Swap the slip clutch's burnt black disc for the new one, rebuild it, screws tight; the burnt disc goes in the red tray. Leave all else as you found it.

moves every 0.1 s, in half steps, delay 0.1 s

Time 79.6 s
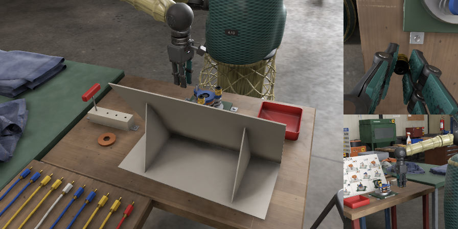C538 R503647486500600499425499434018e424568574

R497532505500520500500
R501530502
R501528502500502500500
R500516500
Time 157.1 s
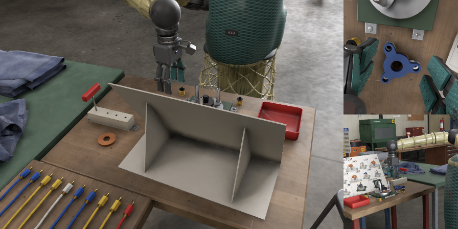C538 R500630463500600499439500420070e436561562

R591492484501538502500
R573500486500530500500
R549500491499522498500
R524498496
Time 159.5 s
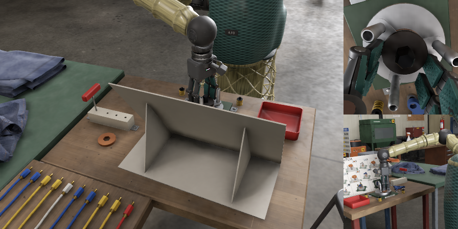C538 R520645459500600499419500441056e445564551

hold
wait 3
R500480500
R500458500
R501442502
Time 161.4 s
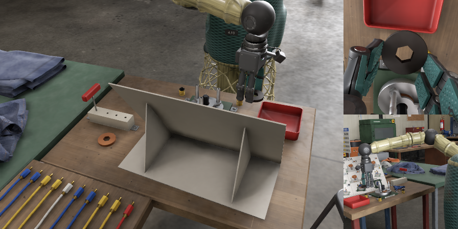C538 R560634444500600500446500416056e479564528

R570530475498482499500
R552524480498486501500
R538516488498490501500
R519508495499494498500
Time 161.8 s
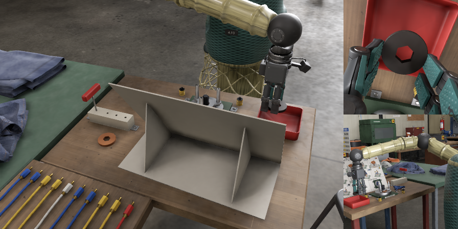C538 R574640439499600499458499409056e490569522

hold
hold
hold
R500518500
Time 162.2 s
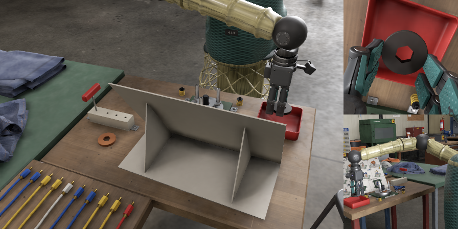C538 R575641439500600499459499409056e490570522

R500540500
R500554500
R500552500
R501542502
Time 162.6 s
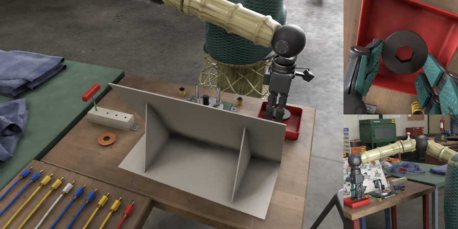C538 R575650439500600499459500409056e489575520

R500528500
R500512500
R500502500500500500512
hold
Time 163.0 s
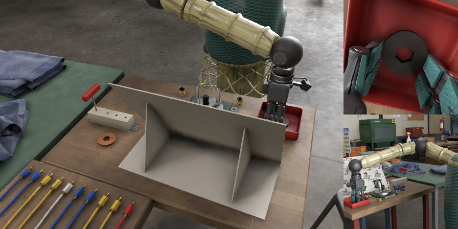C538 R575655439500600499459500409056e489576520

hold
R501500502
hold
hold
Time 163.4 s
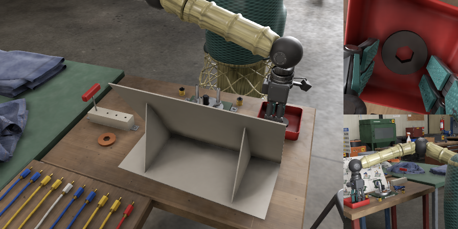C538 R575655439500600499459500409068e489576520

hold
R500478500
R498454501
R492428502498502501500
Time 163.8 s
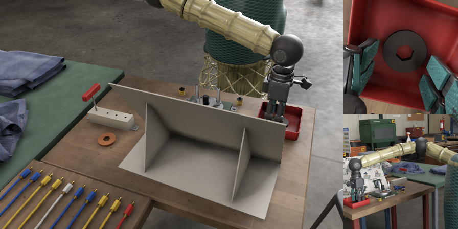C538 R575649439500600499459499409068e489574520

R483416505500506500500
R455426510500514500500
R428442516500520500500
R410458518502524499500
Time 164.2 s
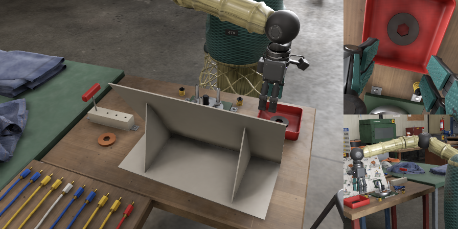C538 R565635441500600498451499413068e482565527

R404470520502528499500
R402478520500530500500
R400480521501532502500
R401486523502536501500
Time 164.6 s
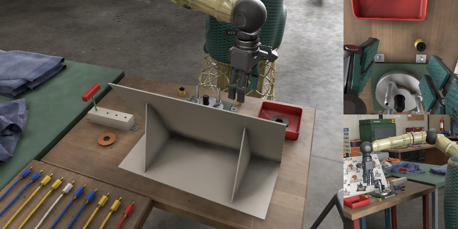C538 R544629446500600498432499426068e466561537

R400490521502540499500
R399494523500542500500
R399498523500542500500
R401500523502544501500
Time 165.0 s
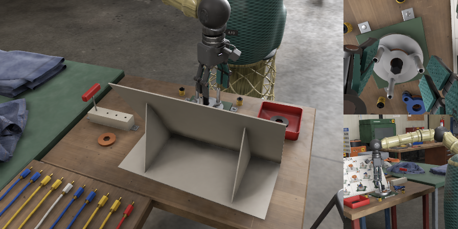C538 R521628451500600498413500451068e452558549

R401502523502544501500
R400506521500542500500
R398508520500542500500
R399512517501540502500
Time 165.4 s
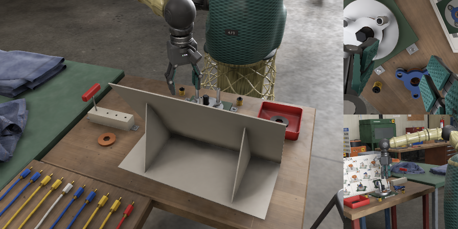C538 R496630456500600499401500487068e441557560

R400516515501538502500
R400518513500536500500
R399520511500536500500
R399520503501536502500
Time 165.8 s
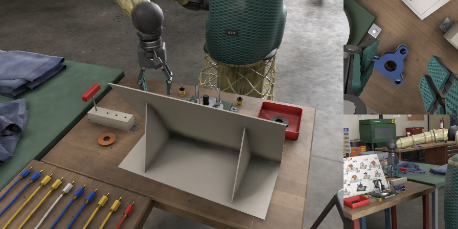C538 R476634458500600499401501511068e432559569

R404520491501532502500
R409518471500526500500
R414518451500520500504
R429516430501512502500
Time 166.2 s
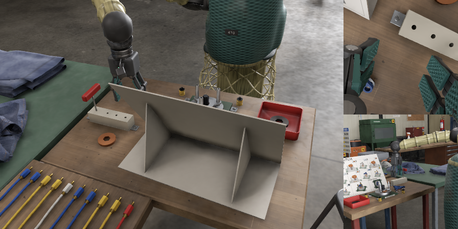C538 R456638453501600499405501532069e430564568

R446514417499506502500
R456510415
R460508420
R470506436
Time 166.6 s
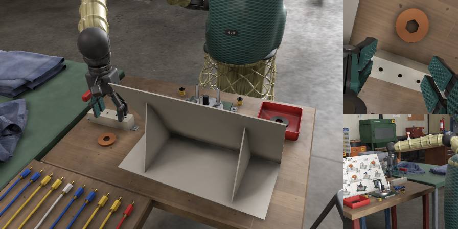C538 R443640433501600500406501535072e437571554

R484506455
R494502477
hold
R502498499
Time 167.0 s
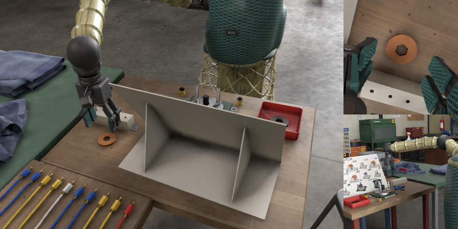C538 R441641429500600499406500535072e441575549

hold
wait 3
R502498499
hold
hold
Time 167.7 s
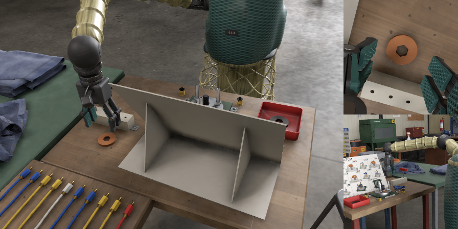C538 R442641429500600499406500534072e441574549

hold
R503518510500500500497
R505538517
R503550518
R502552514500498500500
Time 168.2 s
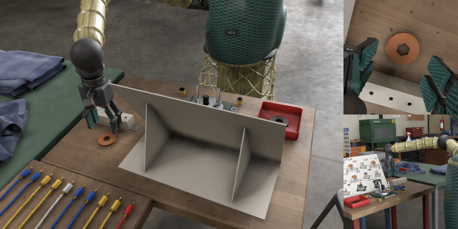C538 R442646431500600499406500534069e438576551

R502546508
R503536503
R501520502
R500508500
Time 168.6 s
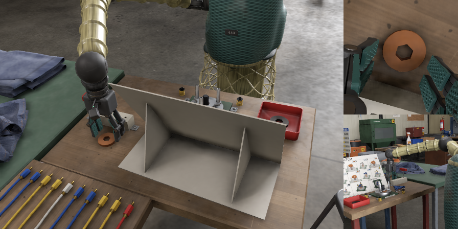C538 R442656433500600499406500534069e436579551

hold
hold
R500498500500500500460
R500498500500500500460
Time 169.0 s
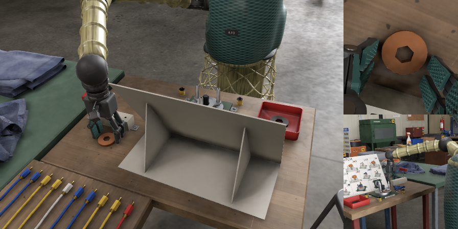C538 R442656433500600499406500534069e436579551

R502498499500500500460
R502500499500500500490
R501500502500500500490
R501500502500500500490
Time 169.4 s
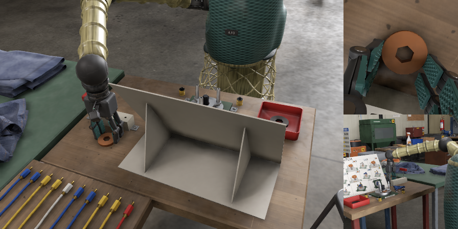C538 R442656433500600499406500534056e436579551

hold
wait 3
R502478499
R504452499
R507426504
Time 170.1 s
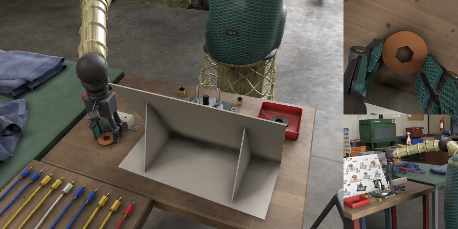C538 R442653433500600499406500534056e437577552

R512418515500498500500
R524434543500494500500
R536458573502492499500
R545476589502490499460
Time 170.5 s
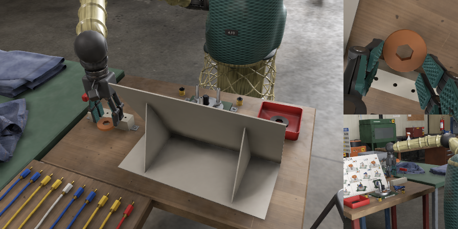C538 R446639439499600498405500531050e434568561

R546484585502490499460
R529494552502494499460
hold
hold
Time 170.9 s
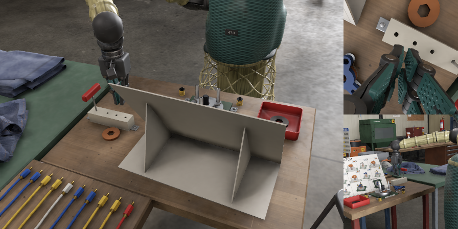C538 R454635453499600498403500526000e429563570

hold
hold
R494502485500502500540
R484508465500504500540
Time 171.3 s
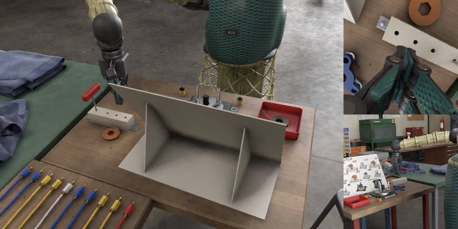C538 R453636453500600499403500526000e429564569

R475512447500506500540
R471514438500508500540
R470512434500510500535
R471512438498508501500
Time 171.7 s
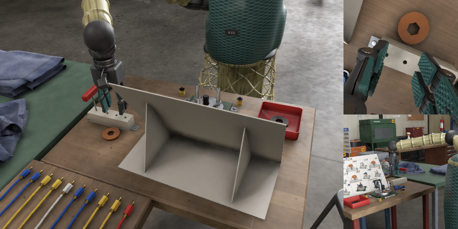C538 R447639439500600500405501532068e435569558

R476510451498506501500
R484506465498504501500
R493504481
R498500494499502502500
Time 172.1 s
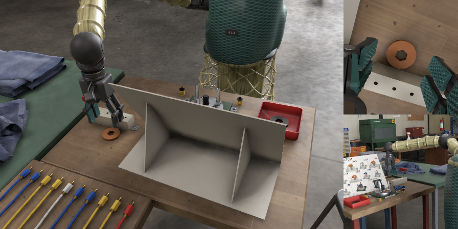C538 R443640431501600499406501535072e440573551

hold
R501498502
R501502502
R498516501500498500500
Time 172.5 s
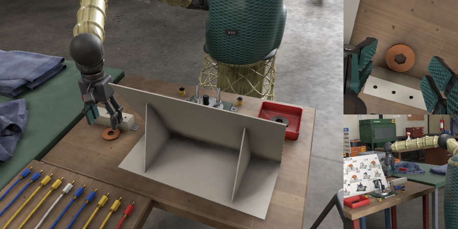C538 R443640431500600499407500535072e440573551

R498536501
R497554503500498500497
R497562503
R499552502
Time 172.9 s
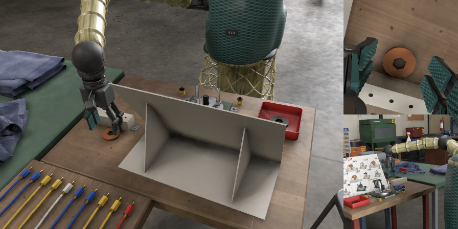C538 R442649431500600499406500534069e438578550

R502536499
R502518499
hold
hold
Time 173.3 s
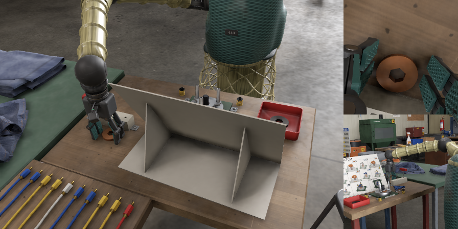C538 R442656431500600499406500534069e437580550

R502498501500500500460
R502498499500500500460
R500498500500500500460
R500500500500500500490
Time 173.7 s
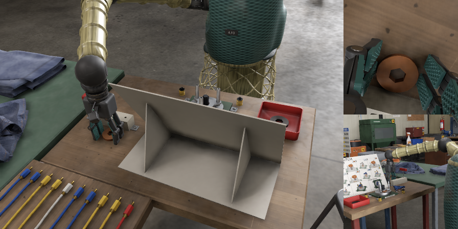C538 R442656431500600499406500534056e437580550

R500498500500500500490
R502498499500500500490
hold
hold
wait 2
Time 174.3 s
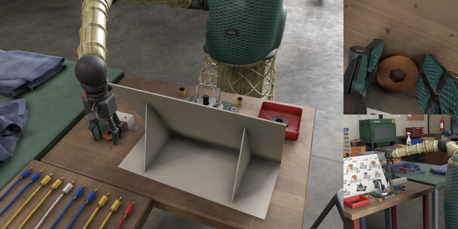C538 R442656431500600499406501534056e437580550

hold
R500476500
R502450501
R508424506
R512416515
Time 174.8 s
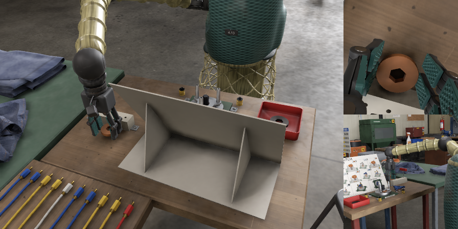C538 R443647432500600499406501534056e438576551

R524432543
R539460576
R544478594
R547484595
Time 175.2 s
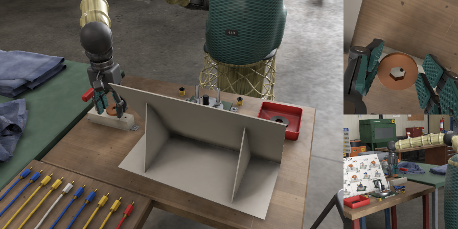C538 R450636446499600498406500534047e432565565

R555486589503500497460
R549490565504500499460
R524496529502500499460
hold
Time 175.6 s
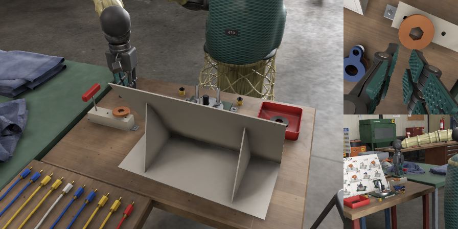C538 R459634460499600498406500534000e428560575

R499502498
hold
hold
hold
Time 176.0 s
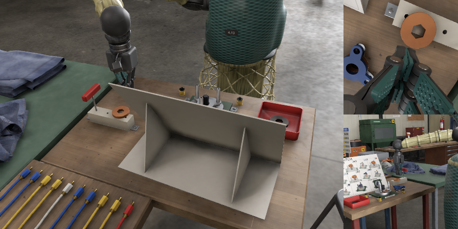C538 R459634459500600499406500534000e428560574

R492508494500500500540
R487514489500500500540
R484518486500502500540
R484518486500502500540
